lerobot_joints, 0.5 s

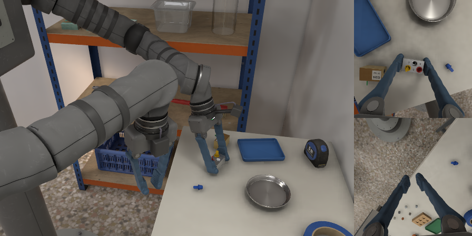R joints 72 25 -82 94 -142 116 -110, 511 -80 105, -6 -3 -100, 66 75 -6, 16. L joints 52 27 -64 83 73 -88 53, 640 124 20, 32 -13 -94, -36 -93 0, 49. Camera 696 -534 614, -21 80 -56, 97 26 0
{"right_j1.pos": 72.0, "right_j2.pos": 24.9, "right_j3.pos": -81.7, "right_j4.pos": 93.5, "right_j5.pos": -142.4, "right_j6.pos": 116.1, "right_j7.pos": -110.2, "right_grip.pos": 13, "left_j1.pos": 52.2, "left_j2.pos": 27.2, "left_j3.pos": -63.6, "left_j4.pos": 83.3, "left_j5.pos": 73.3, "left_j6.pos": -88.1, "left_j7.pos": 53.3, "left_grip.pos": 39}

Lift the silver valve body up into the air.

{"right_j1.pos": 72.0, "right_j2.pos": 24.9, "right_j3.pos": -81.7, "right_j4.pos": 93.5, "right_j5.pos": -142.4, "right_j6.pos": 116.1, "right_j7.pos": -110.1, "right_grip.pos": 13, "left_j1.pos": 54.8, "left_j2.pos": 28.2, "left_j3.pos": -62.9, "left_j4.pos": 86.3, "left_j5.pos": 77.3, "left_j6.pos": -92.8, "left_j7.pos": 56.2, "left_grip.pos": 31}
